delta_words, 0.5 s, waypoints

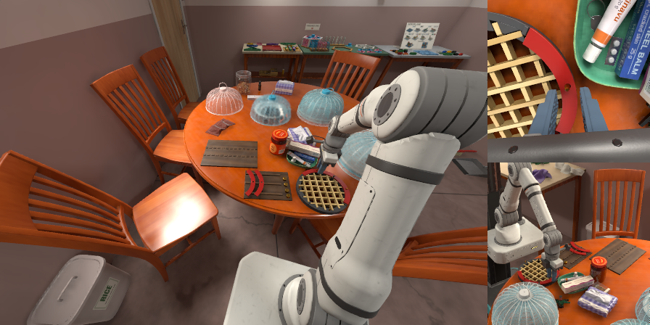R 347 556 484, 1 100 0, 22 0 97, 26. Camera 597, 0 73 68, 100 0 0

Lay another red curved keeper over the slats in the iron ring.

R left 50 up 27 near 11 ccw 18
